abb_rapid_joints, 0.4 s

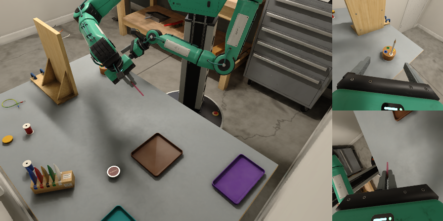R joints 56 31 -59 85 88 -98 -6, 573 -130 957, -35 32 -88, 73 -50 -47, 5. L joints 28 -3 -88 99 2 -52 31, 308 -319 884, 30 -77 -56, -94 -35 -1, 99. Torso joints 736. Base. Camera 1304 264 1618, -67 -22 -71, -34 94 3
T_ROB_R: MoveAbsJ [55.6,30.9,-59.5,85.2,88.2,-97.9,-6.2], vmax, fine, tool0;
T_ROB_R: g_MoveTo 5.5;
T_ROB_L: MoveAbsJ [27.9,-3.1,-87.7,99.1,2.0,-51.9,30.7], vmax, fine, tool0;
T_ROB_L: g_MoveTo 99.2;
Set_torso [736.0];
Set_base [0.0,0.0,0.0];

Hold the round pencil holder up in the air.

T_ROB_R: g_MoveTo 0.0;
T_ROB_L: MoveAbsJ [29.1,-9.2,-88.1,87.8,2.8,-46.6,31.1], vmax, fine, tool0;
Set_base [0.0,-0.1,0.0];
